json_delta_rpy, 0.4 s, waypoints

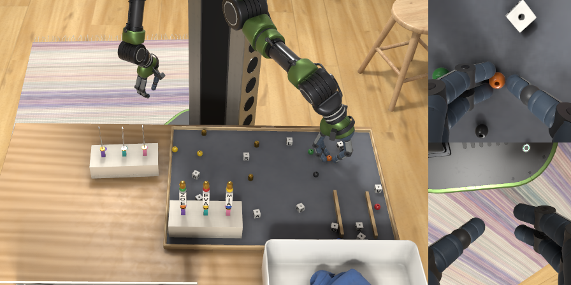R 73 -198 548, 0 -1 -100, 100 0 0, 27, tips 0 -23 145, 12 22 147, -12 22 147. L 182 602 845, 0 0 -100, -22 97 0, 11, tips 0 15 146, 12 -13 147, -12 -13 147. Base. Camera 1283 1043 2102, -54 -42 -73, -63 78 2

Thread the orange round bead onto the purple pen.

{"right": {"position": {"x": 0.2, "y": 0.0, "z": 0.0}, "thumb": {"thumb_x": 0.0, "thumb_y": -0.3, "thumb_z": 0.1}, "index": {"index_x": 0.0, "index_y": -0.4, "index_z": 0.4}, "middle": {"middle_x": 0.0, "middle_y": -0.4, "middle_z": 0.4}}, "left": {"position": {"x": 0.0, "y": -0.2, "z": -0.2}, "grip": 0.00, "thumb": {"thumb_x": 0.0, "thumb_y": -5.5, "thumb_z": -1.6}, "index": {"index_x": 0.0, "index_y": 5.2, "index_z": -1.5}, "middle": {"middle_x": 0.0, "middle_y": 4.1, "middle_z": -0.6}}, "base": {"forward": -0.1, "left": -0.2, "turn_left": 0.0}}
